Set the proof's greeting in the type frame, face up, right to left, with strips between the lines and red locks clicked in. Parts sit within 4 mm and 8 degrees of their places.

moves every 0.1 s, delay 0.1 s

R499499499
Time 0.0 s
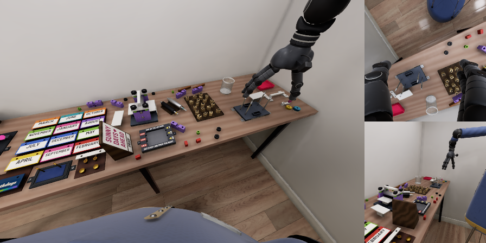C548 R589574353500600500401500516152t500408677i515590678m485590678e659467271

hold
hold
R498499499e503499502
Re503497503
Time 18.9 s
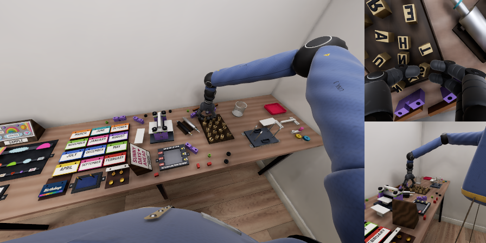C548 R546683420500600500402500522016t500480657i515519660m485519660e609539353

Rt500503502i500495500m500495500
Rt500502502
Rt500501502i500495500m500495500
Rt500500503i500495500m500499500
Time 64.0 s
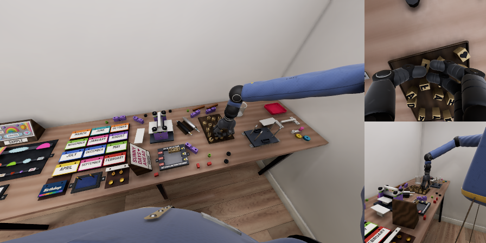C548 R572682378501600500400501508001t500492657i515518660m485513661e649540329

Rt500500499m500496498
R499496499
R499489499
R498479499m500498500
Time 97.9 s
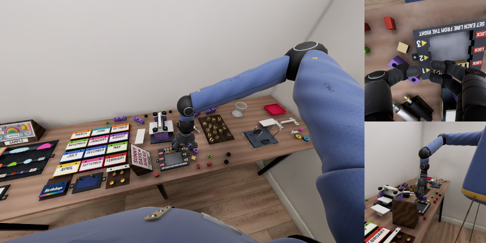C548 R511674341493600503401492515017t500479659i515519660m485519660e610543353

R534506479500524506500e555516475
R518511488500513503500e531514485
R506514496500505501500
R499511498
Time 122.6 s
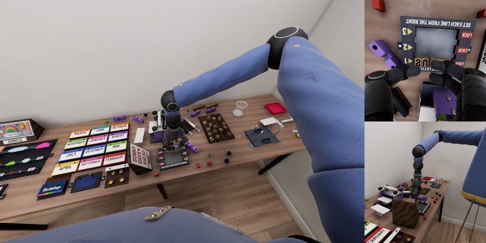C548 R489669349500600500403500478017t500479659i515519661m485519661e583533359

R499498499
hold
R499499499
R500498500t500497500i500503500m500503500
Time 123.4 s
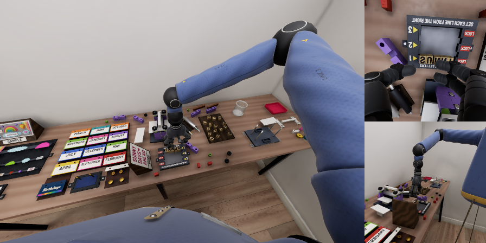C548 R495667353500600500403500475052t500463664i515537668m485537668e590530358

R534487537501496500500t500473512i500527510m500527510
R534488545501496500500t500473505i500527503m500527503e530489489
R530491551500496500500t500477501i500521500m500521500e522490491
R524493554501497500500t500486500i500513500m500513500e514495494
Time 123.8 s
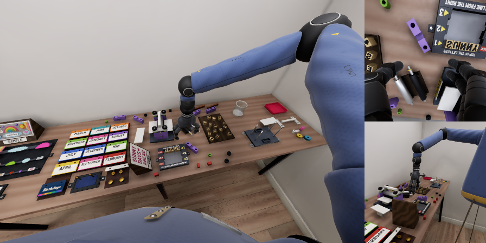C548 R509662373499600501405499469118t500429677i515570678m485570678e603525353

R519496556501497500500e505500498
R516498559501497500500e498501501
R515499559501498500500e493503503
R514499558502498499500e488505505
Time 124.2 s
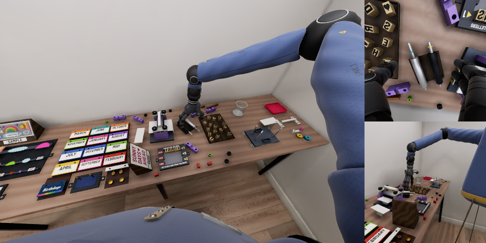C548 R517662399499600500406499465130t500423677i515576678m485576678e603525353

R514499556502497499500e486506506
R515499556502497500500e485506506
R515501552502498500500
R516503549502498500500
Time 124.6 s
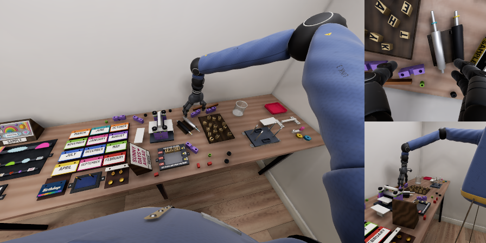C548 R524662425499600501408499461131t500423677i515576678m485576678e596527355

R515503547502498500500
R515503545502498499500e476512508
R516505541502497499500e475513508
R515506538
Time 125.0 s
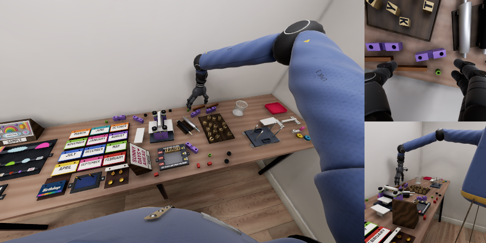C548 R532664445498600502409499457130t500423677i515576679m485576678e588531358

R513512533501498500500
R510517525e482534507
R505519513e489533505
R502517503
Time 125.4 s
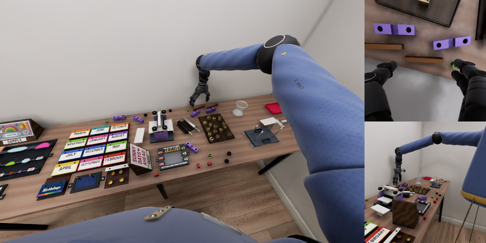C548 R537672457498600502410499456130t500423677i515576679m485576678e581543360

R499508499
hold
hold
hold
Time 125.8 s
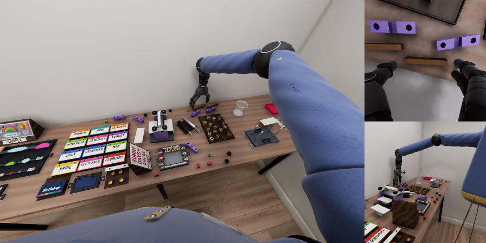C548 R537674457498600503410500456130t500423677i515576679m485576678e581544360

R499504499501499500500
R499509499
R499511499500499499500
R499509499
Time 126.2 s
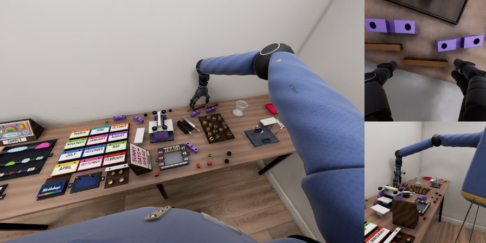C548 R537678457499600503411500454130t500423677i515576679m485576678e580547361

R498508499
R499507499
R499507498
R499506499
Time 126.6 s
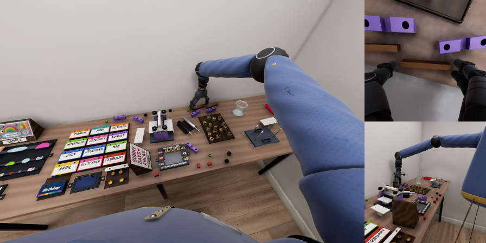C548 R537681457499600503411500454130t500423677i515576679m485576678e579549361

R499503499
hold
hold
hold
hold
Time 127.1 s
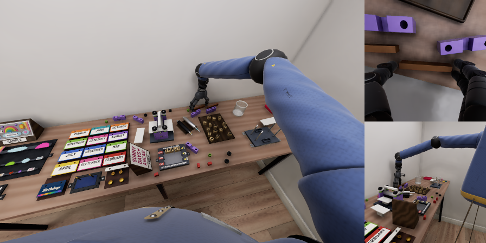C548 R537683457499600503411501454130t500423677i515576679m485576678e579550361

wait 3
Rt500506500i500496500m500496500
hold
Ri500496500m500496500
Ri500496500m500496500
Rt500501500i500496500m500496500
Rt500502500i500496500m500495500
Rt500502500i500496500m500495500
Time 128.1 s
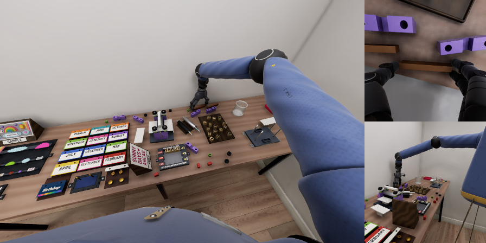C548 R537683457499600504411501454116t500429677i515568678m485568678e579550361

Rt500498500i500496500m500495500
Rt500501500i500499500m500499500
Rt500505501i500498501m500499501
Rt500509501i500497501m500497501
Ri500495501m500495501
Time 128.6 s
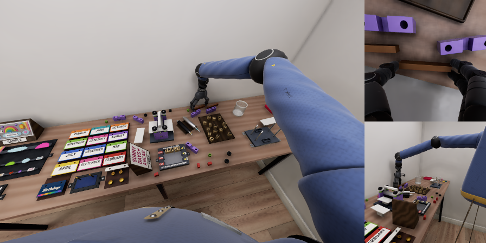C548 R537683457499600504411501454115t500430677i515568679m485567678e579550361

Rt500508500i500493500m500493500
hold
R499494499i500492500
R499487499t500508501i500491501
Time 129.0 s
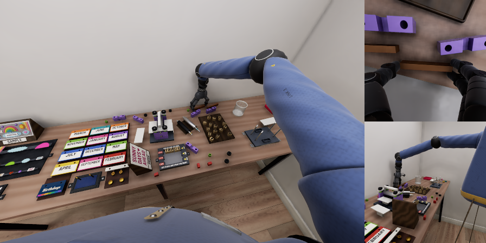C548 R537682457499600503411501454111t500432677i515568678m485564678e579550361

R500479498
R500473498
R497470489500501500500
R494471472500502500500
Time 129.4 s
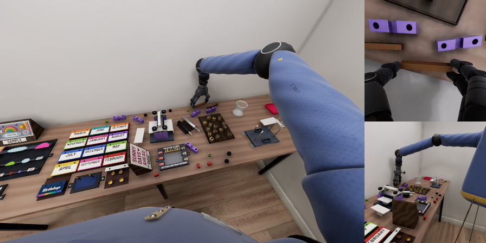C548 R537671455499600504411501455111t500432677i515568678m485564678e584542360

R492476456501502500500e535476490
R490482446501502501500e538479488
R487487441501503501500e537485487
R485490440500503501500e529490489
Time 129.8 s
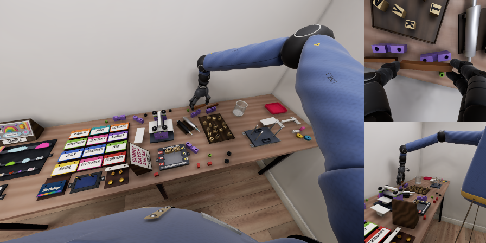C548 R533663433499600507409502459111t500432677i515568678m485564678e602531354

R482492440500503501500e525494490
R479494440500503501500e519496492
R478495441500503501500e514498494
R475497441500503500500e508501497
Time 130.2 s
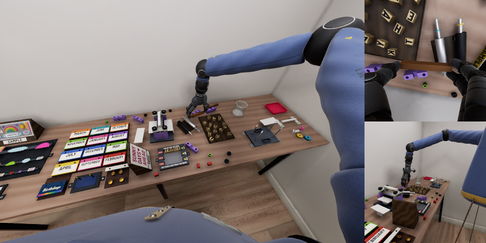C548 R525660408498600509407501463111t500432677i515568678m485564678e611527350

R474499442500503500500e501502500
R471500443500503501500e499503501
R470501445501504501500e492504504
R470503445501503500500e486506507
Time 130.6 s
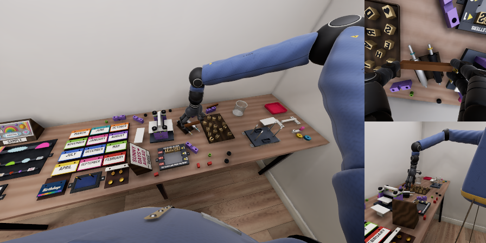C548 R513660383497599512405501468111t500432677i515568678m485564678e610527351

R467505446500503501500e480508509
R464507448500503501500e474510511
R463508449501503501500e468512512
R462510451501503501500e461512513
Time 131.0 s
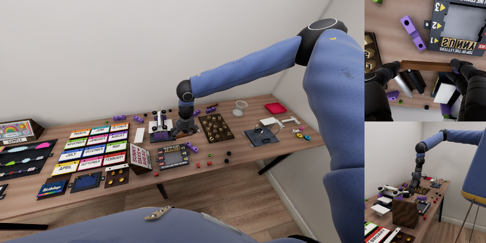C548 R497663357497599514404501474111t500432677i515568678m485564678e597530356

R464511456501503500500e459514513
R466512460501502500500e460517512
R475514470500501501500e469517507
R487514483e483514503
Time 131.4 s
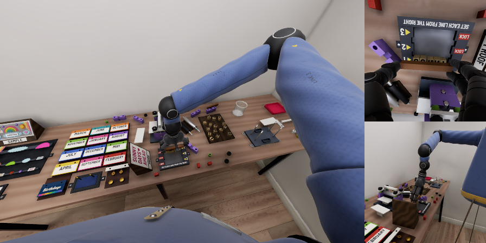C548 R486669343497599516403501476111t500432677i515568678m485564678e579537361

R496511493e495512501
Re501507501
hold
hold
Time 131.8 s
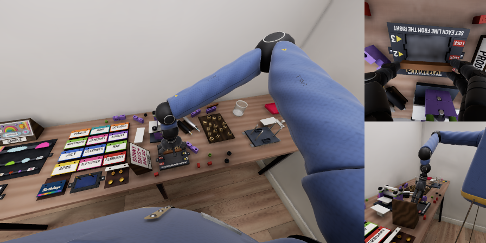C548 R485672341497599515403500476111t500432677i515568678m485564678e577538361

hold
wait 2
R499500500
hold
hold
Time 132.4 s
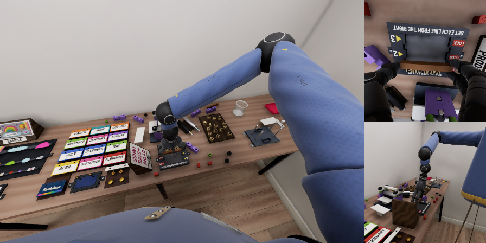C548 R485672341496599515403500476111t500432677i515568678m485564678e578539361

hold
R498502499500501499500
R498506499
R498507500
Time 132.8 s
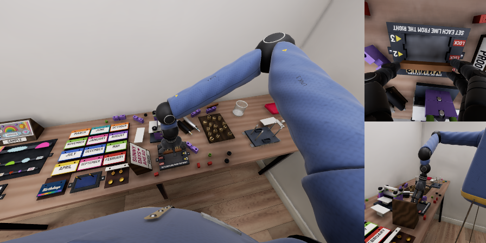C548 R484673341497599515403501477111t500432677i515568678m485564678e576540361

R498506501
R498503502
R499501503500501501500
R499500502500501503500
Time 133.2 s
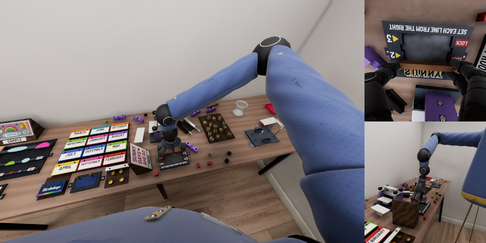C548 R484675342497599515403500477111t500432677i515568678m485564678e577542361

R500501500499500504500
R501500500
R501500500
R500499500
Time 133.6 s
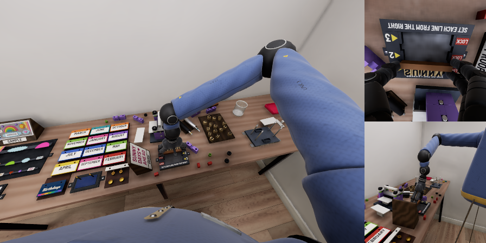C548 R484676343493599514403496478111t500432677i515568678m485563678e582543361

R500499500501500499500
R499500499501500497500
R498501499501500495500
R498501499
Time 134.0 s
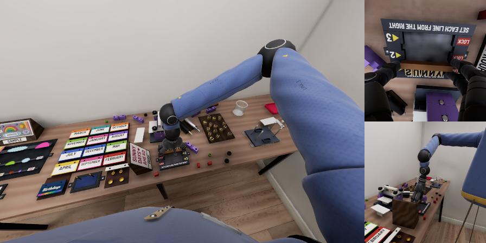C548 R485676343496599515403499477111t500433677i515568678m485563678e578543361

hold
R499501500497500499500
R498501501493500498500
R498501501492500497500
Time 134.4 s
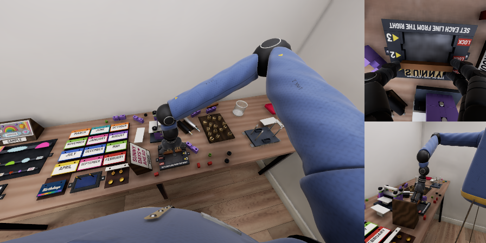C548 R485677343498599511403501477111t500432677i515568678m485563678e578543361

R498501501494500498500
R498501500496500498500
R499500500499501499500
hold
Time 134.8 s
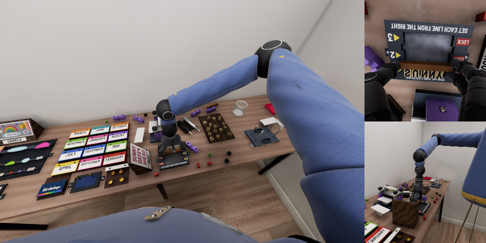C548 R484677343500600503403501477110t500432677i515568678m485563678e579544361

hold
Rt500505500i500493500m500498500
Rt500502500i500498500m500499500
Rt500499500i500501500m500501500
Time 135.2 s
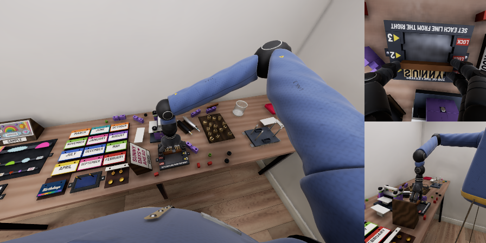C548 R484677343500600503403501478111t500432677i515568678m485563678e579544361

Rt500498500i500502500m500502500
Rt500497500i500503500m500504500
Rt500496500i500504500m500505500
Rt500494500i500508501m500513500
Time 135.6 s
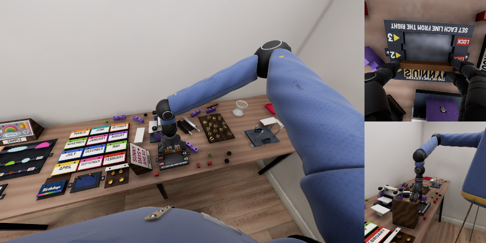C548 R484677343500600503403501478116t500429677i515571678m485565678e578544361

Rt500495500i500508501m500510500
Ri500506500m500506500
Rm500501500
R498498499
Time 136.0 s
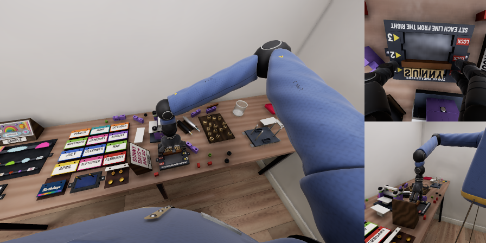C548 R484677343500600503402501478131t500424677i515580678m485576679e578544361

R498492499499500499500i500499500
R499485499i500496500
R499483499498500500500i500495500
R499484499e506489498
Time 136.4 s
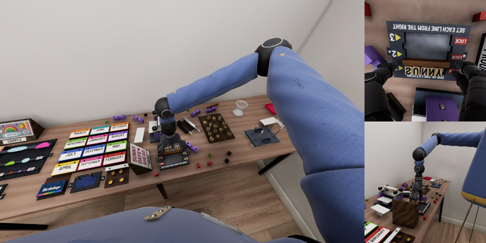C548 R484673343501600502403501478130t500424677i515578678m485576679e579541361

R499490500e503492499
hold
hold
hold
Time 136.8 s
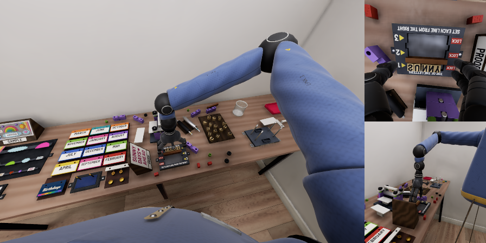C548 R484670343501600501403501478129t500424677i515575678m485576679e579539361

R504497502500498500500t500503500i500496500m500497500
R511495506500495500500t500511500i500489500m500489500
R522494513500491500500i500489500
R531494520499487500500t500508500i500489500m500489500
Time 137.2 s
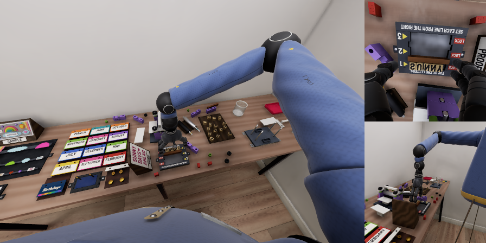C548 R488669346500600501404501472115t500430677i515568678m485569679e586537359

R540493526499483500500t500505500i500488500m500489500e543485488
R547493530500480500500t500504500i500488500m500489500
R550493531500480500500t500506500i500488500m500489500
R549494531500480499500t500508500i500488496m500489499
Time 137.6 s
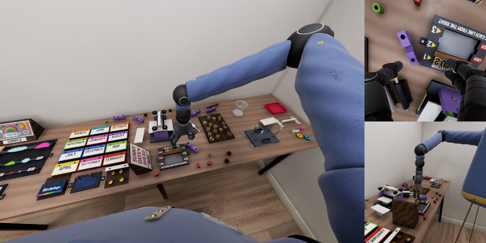C548 R507667358500600500415500447095t500437677i515554678m485556678e605530353

R549495532501479499500t500509500i500488491m500489494e539487482
R548497531500479500500t500509500i500487484m500488488e535488482
R550498531500479500500t500509499i500488486m500487483e533491482
R551499532501479499500t500511491i500490491m500489488e530493483
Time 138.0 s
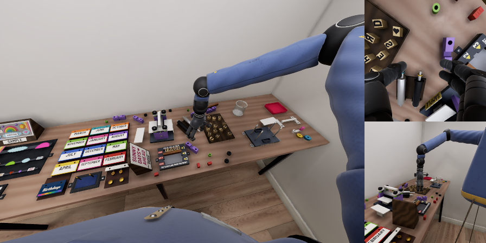C548 R529665373499600500436500423068t500448677i515536665m485540669e621525345

R550500531501480499500t500512487i500490497m500490494e527495484
R549501531500480500500t500512484i500488499m500490498e524497485
R549504531500479500500t500510490i500494500m500488500e520498487
R548506531501479499500t500508495i500495500m500495500e515499490
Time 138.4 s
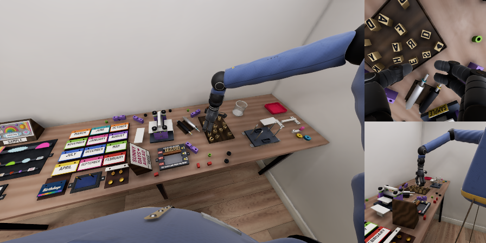C548 R551666387499600500463499407038t500464661i515523660m485526660e632522338

R549508531501480499500t500506499i500497500m500495500e520513490
R547509530501480500500t500505500i500497500e520520491
R542510526501482500500t500504500e512516495
R534509521501486499500t500507500e511520496
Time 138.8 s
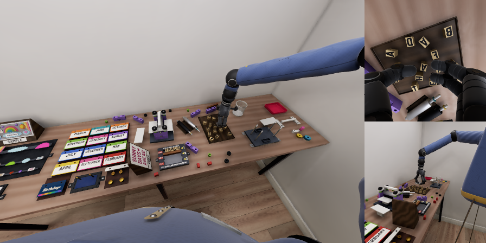C548 R573671401499600500494500400026t500472659i515520660m485520660e639527334

R522507514501490499500t500506500e510522497
R512507507501494499500t500502500e505514499
R504503503t500501498i500498499m500498499e500505501
R500500500t500502500i500500501m500499500
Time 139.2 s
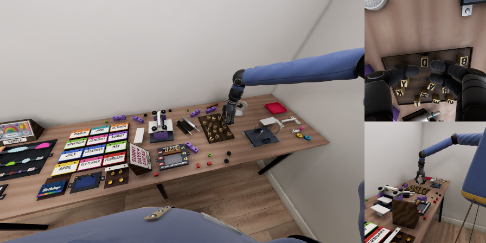C548 R582675407499600500507500400020t500477659i515519660m485520660e641533333

Rt500503499i500498499m500498499
Rt500505499i500497499m500497499
R499499499500500500500t500501500i500501500m500501500
R499503499t500499501i500502501
